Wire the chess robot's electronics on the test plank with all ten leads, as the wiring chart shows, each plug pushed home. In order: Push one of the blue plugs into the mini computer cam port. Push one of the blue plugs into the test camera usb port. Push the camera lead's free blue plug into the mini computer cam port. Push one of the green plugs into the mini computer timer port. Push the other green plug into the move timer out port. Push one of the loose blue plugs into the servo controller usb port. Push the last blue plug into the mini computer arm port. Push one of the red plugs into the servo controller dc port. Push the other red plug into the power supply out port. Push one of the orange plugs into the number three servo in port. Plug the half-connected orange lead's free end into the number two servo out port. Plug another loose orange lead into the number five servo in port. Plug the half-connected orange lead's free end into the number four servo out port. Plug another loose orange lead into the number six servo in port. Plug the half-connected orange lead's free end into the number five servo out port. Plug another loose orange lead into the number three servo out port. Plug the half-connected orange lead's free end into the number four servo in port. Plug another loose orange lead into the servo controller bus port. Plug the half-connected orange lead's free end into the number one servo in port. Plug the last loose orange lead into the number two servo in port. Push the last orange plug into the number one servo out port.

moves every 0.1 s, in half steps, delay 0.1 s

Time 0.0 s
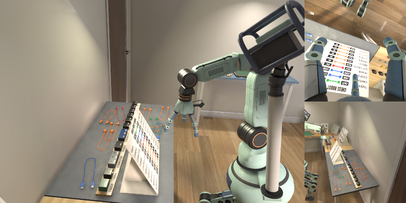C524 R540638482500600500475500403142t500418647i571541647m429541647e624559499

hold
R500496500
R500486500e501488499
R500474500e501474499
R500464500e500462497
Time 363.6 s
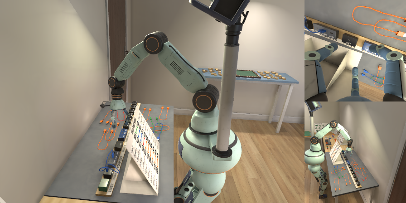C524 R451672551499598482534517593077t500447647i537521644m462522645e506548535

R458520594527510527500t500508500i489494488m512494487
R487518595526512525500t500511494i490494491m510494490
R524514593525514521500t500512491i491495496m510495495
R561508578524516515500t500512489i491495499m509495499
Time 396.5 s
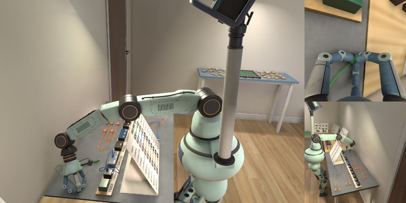C524 R419707445530584455449474418008t500487632i509505630m489508632e477615483

hold
R502500500t500506496i496498500m507493493
R504478499501504496500
R504452499504510491500t500507495i496498500m509491492
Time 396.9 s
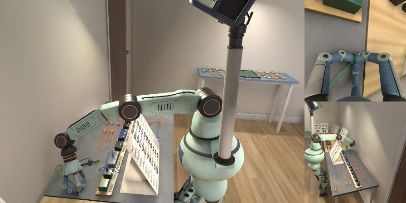C524 R419705445530584455448475418007t500487632i508504630m489508632e477613483

R509446502514522480500i497499499m508491492
R517456504524536470500t500505496i500500501m506492494
R522470505529542465500t500506495i499500500m507492492
R524476505531544464500t500507495i498499500m508491492
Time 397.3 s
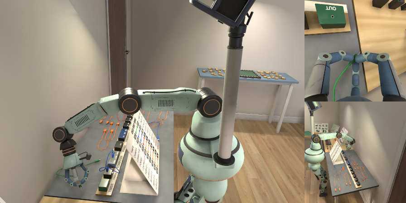C524 R422695446536584459427498432007t500487632i507504630m489508632e477605482

R524482507533542466500t500508494i497499499m509490490
R524482507534542468500
R522484505535542467500
R522486505536542469500
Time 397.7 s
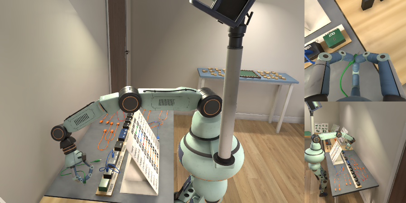C524 R428691447545583467413532462007t500487632i507504630m489508632e477604480

R522488505536542471500
R521486503538542471500
R521486503541542472500
R522486505541542474500i498499500m509489490
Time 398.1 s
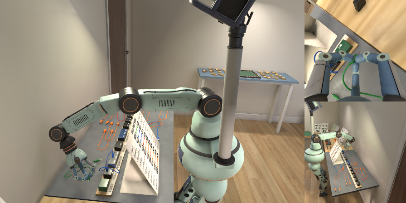C524 R433688449554580475417556503007t500487632i507504630m489508632e477604478

R520486506542540476500
R522486505544540475500
R522486505544538477500t500508495i493496495m510492492
R524484505544538479500
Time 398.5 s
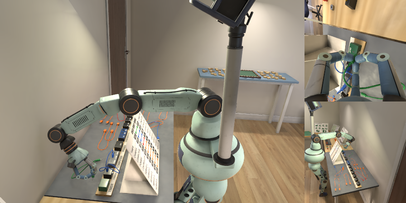C524 R437685450561577483436562545007t500487632i507504630m489508632e478605477

R526484504547538481500
R528484506547538483500
R530492507549538482500
R529506508546534485500
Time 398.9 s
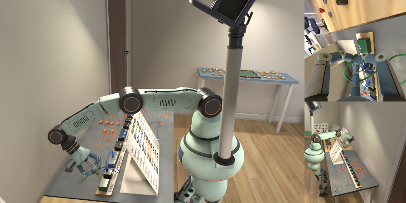C524 R444682452568573490462546580003t500487633i503502626m491508632e478601475

R520532506531522491500
R509546502513508495500
R502534500i500500502m507492494
R500512500500500500500t500507496i501501503m506493495
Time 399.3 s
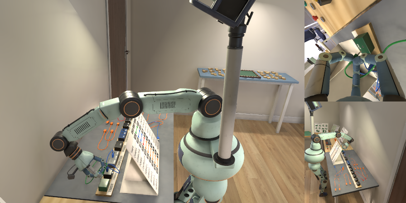C524 R446689452571570494473535589003t500487633i502501625m491509632e478608474

hold
hold
R509508494523500501500i500500502
R516516490541500501500
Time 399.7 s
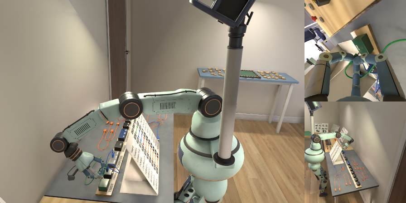C524 R447690452570571498473530592003t500487633i503502626m491509633e479608472

R513516493531500499500m506492493
R504510499510500500500t500507496m507492494
R503506503
R505504503
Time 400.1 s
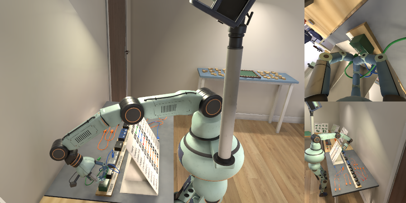C524 R449693452571570508473517595003t500487633i503502626m491509633e479611469

R505504503
R505504503
R500504502
R494502499
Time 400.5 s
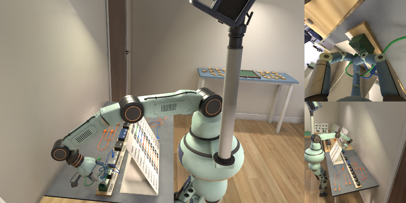C524 R450693452571570508473517595002t500487634i503502626m492509633e479610469

R489500498
R487500499t500508495i499499501
Rt500509494i498499500m508491492
Rt500510493i497498499m509491491
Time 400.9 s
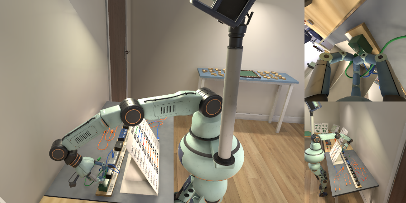C524 R448693452571570508473517595003t500487634i503502627m492509634e480614469

Ri496498498m510490490
hold
Rt500511493
Ri496498499
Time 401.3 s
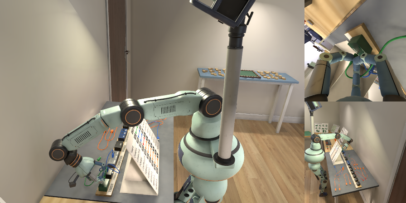C524 R448693452571570508473517595002t500487634i502501626m492509634e480614469

R496502499
R494502499
R494504499
R494506499
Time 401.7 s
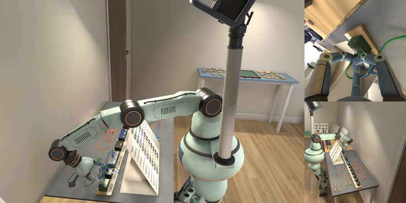C524 R447693452571570508473517595002t500487634i502501627m492509634e480616469

hold
R498506500
hold
R500506500
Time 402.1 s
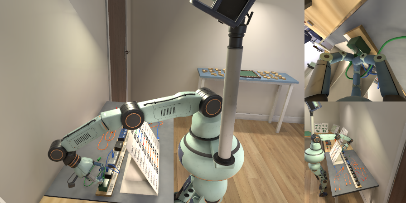C524 R446694452571570508473517595001t500487634i501501626m492510633e480618469

hold
hold
hold
Rt500510493i500500501m509491492
R498502500500500502500t500503496i507504504m502496496
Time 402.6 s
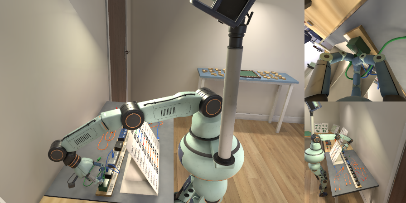C524 R447694452571570508473517595001t500487634i500500626m493510633e480618469

R498496500500500508500t500495498i515508506m493500499
R500488500497498515500t500492499i517510507m490502500
R502480500495496530500t500491500m490502501
R504480499494496543500t500495500m493501501
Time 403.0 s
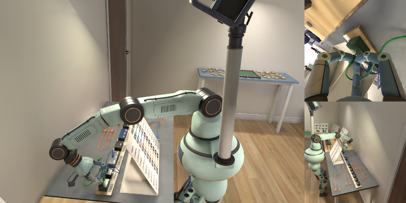C524 R446693452565576507471516594018t500482633i514508632m486510632e480601469

R506478501491494558500t500499500m497499501
R506484501489492568500m499499500
R508488500490492570500
R508492500491494566500
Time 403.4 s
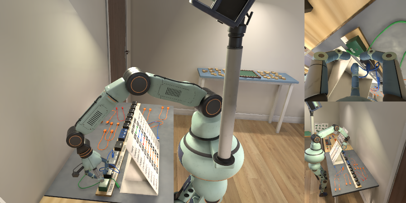C524 R446690452526597504461507592025t500479633i518510633m482510633e490566470

R506496499492496545500
hold
R500502500499498504500
hold
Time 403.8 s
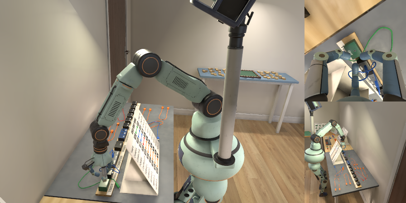C524 R446689452499600500458500591025t500479633i518511633m482510633e495558471

R500500500500500500500
Rt500503500i498498500m502499500
Rt500505500i496497500m504498500
R500500502t500505500i495497500
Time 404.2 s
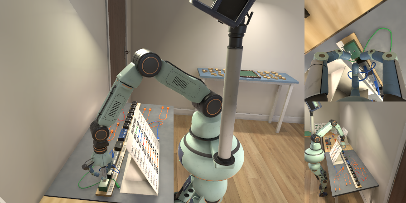C524 R446689452499600500458500591023t500481633i517510633m483510633e495558471

Rt500504500i495497500m504497500
R502502500t500504500i495498500m504497500
R500506500t500500499i498499499m501499499
R500510500t500503498i496498497m504498497
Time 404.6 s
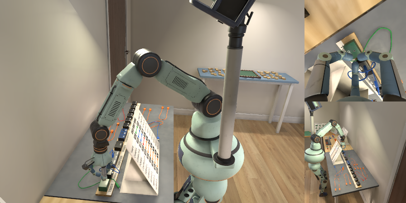C524 R446690452499600500458500591011t500486633i511507633m488507633e495558471

R500510500t500500499i499499499m501500499
R500510500t500503499i496498498m504498498
R500512500t500504498i494496497m506497497
R500512500t500506497i492496495m508496495
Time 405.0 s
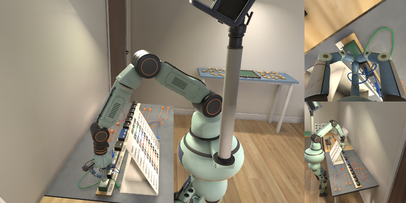C524 R446692452499600500458500591006t500488631i508505631m490506631e494560470

R500512500t500499502i503502503m499501503
R500512500i504503503
R500510500t500498502m497502503
hold
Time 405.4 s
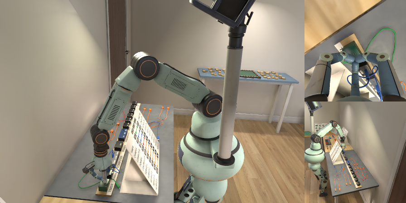C524 R446695452499600500458500591005t500489632i509505632m491505632e493561470

hold
Rt500499500i501501500m499501500
R500492500t500489500i510506500m490506500
R500484500
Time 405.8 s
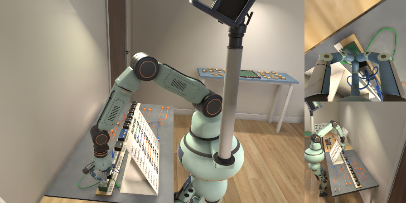C524 R446694452499600500458500591012t500486632i512507632m488507632e493561470

R500478500
R500476500
R500470500
R500462500
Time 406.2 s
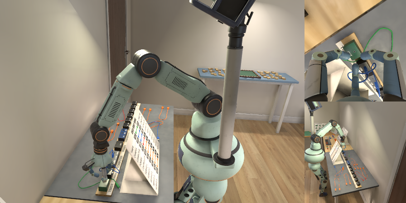C524 R446689452499600500458500591029t500477632i520512632m480512633e496557471

R500452502
R500444500
R500444500
R500454500
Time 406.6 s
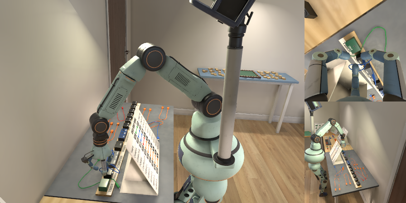C524 R446677452499600499458500591030t500477632i520512632m480512633e501550473

R500476500
R500492500
R500500500
hold
hold
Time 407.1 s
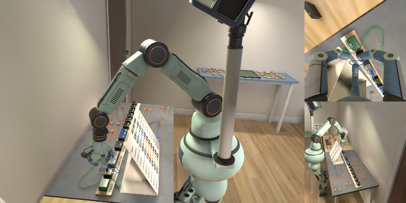C524 R446674452499600500458500591030t500477632i520512632m480512633e502548473

Rt500493506i506503506m494503506
Rt500475515i522512515m478512515
Rt500457515i537521515m463521515
Rt500453508i543525508m457525508
Rt500467501i529517501m471517501
